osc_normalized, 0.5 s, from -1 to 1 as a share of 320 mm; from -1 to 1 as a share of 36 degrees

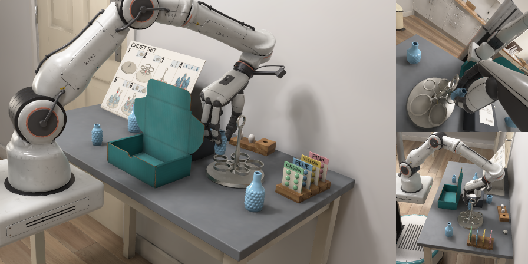R 536 -200 910, 0 0 -100, -98 18 0, 22, tips 22 44 177, 34 87 178, 9 87 178, -15 61 80, -31 59 73. Base. Camera -476 -986 1388, 71 62 -35, 68 -73 8

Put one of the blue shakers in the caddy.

[0.015, -0.010, -0.094, 0.000, 0.000, 0.000, 0.90, 0.000, 0.000, 0.000, 0.000, 0.000, 0.000, 0.000, 0.000, 0.000, 0.000, 0.000, 0.000, 0.000, 0.000, 0.000, 0.000, 0.000, 0.000]
